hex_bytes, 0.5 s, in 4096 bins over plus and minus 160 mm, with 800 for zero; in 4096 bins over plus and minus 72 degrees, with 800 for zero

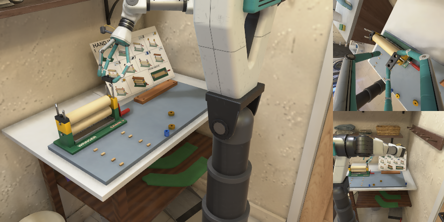R -250 482 1132, -38 78 -50, 48 63 61, 58, tips 0 -34 199, 31 18 200, -31 17 200. Base. Camera 706, -1 49 87, 100 3 0

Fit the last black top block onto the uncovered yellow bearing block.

7FD84684D800800800C168008008007DA7F47F381C80A7F1800800800
